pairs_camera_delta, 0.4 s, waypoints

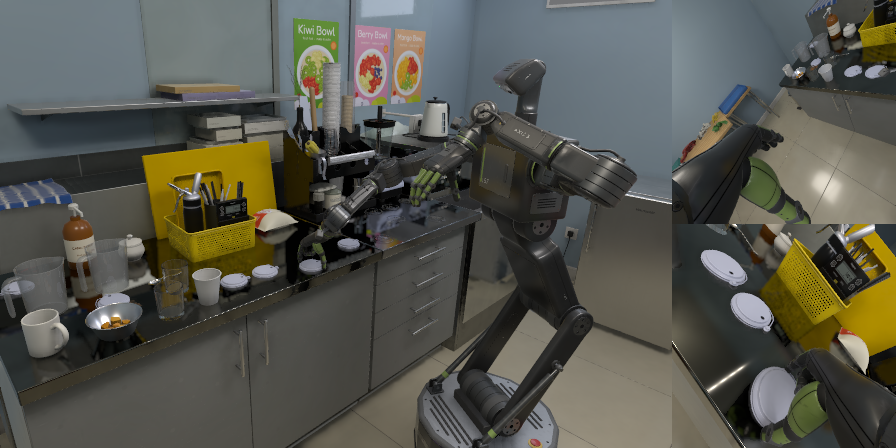R -88 141 1671, 2 91 41, -89 -18 43, 56, tips 15 -2 124, 15 95 126, 6 43 67, -9 41 60, -21 40 54. L 244 -63 1139, -2 94 34, 96 -8 27, 96, tips 15 12 123, 21 -106 124, 4 -106 125, -13 -107 122, -28 -104 102. Base. Camera 707, 2 -94 -33

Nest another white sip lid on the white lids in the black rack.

R: position x=+1 y=-20 z=-5 rotation rx=+0.1 ry=-0.1 rz=+0.1 grip=-15 thumb thumb_x=+0 thumb_y=+6 thumb_z=+1 index index_x=+0 index_y=-6 index_z=+1 middle middle_x=+0 middle_y=+0 middle_z=-1 ring ring_x=+0 ring_y=+0 ring_z=-1 little little_x=+1 little_y=+0 little_z=+0 | L: position x=+0 y=+0 z=+0 rotation rx=-0.1 ry=+0.0 rz=+0.0 | base forward=+0 left=+0 turn_left=+0.0
